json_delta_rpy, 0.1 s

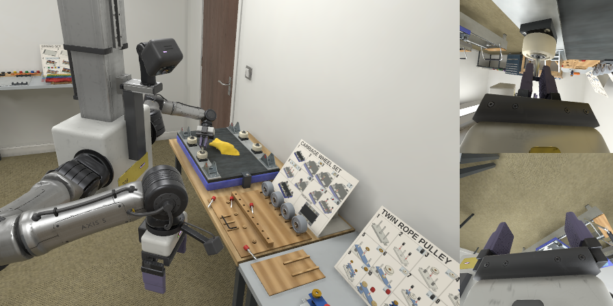R 406 -448 437, 0 0 -100, 0 -100 0, 94. L 142 643 148, 7 -71 -70, 100 9 1, 15. Base. Camera 602 -872 932, -18 87 -46, 97 23 7

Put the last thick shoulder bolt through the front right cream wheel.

{"left": {"position": {"x": 0.0, "y": 0.0, "z": -2.3}, "grip": 0.00}}
